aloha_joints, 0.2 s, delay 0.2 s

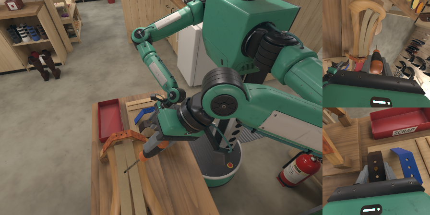R joints 75 -1 -114 100 32 -86 -64, 504 111 80, 64 0 -77, 0 -100 0, 46. L joints 90 87 -72 117 -93 71 126, 551 459 428, 59 -13 -80, 81 13 58, 29. Torso joints 775. Base. Camera 583 676 798, -16 -67 -73, -96 26 -3
[1.570, 1.521, -1.253, 2.040, -1.630, 1.231, 2.204, 0.27, 1.306, -0.015, -1.989, 1.744, 0.556, -1.497, -1.116, 0.42, 0.775, 0.000, 0.000, 0.000]

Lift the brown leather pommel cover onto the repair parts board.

[1.570, 1.522, -1.253, 2.040, -1.630, 1.230, 2.204, 0.12, 1.261, -0.024, -2.024, 1.694, 0.513, -1.461, -1.104, 0.30, 0.775, 0.000, 0.000, 0.000]
